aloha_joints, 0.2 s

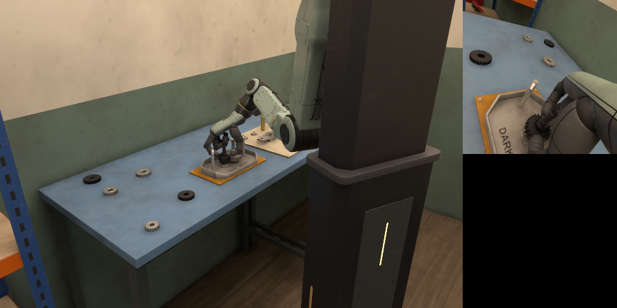R joints 9 4 98 38 -96 -65, 490 73 40, -13 6 -99, 42 91 0, 22, tips 22 28 129, 23 84 130, 8 54 76, -13 51 68. Torso joints 778. Base. Camera -642 552 593, 83 -37 -40, -42 -91 -2
[0.148, 0.074, 1.702, 0.659, -1.674, -1.133, 0.19, 0.022, 0.028, 0.129, 0.023, 0.084, 0.130, 0.008, 0.054, 0.076, -0.013, 0.051, 0.068, 0.778, 0.000, 0.000, 0.000]

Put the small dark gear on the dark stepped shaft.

[0.145, 0.087, 1.777, 0.666, -1.741, -1.075, 0.24, 0.021, 0.024, 0.129, 0.022, 0.089, 0.130, 0.008, 0.052, 0.078, -0.013, 0.050, 0.070, 0.778, 0.000, 0.000, -0.001]
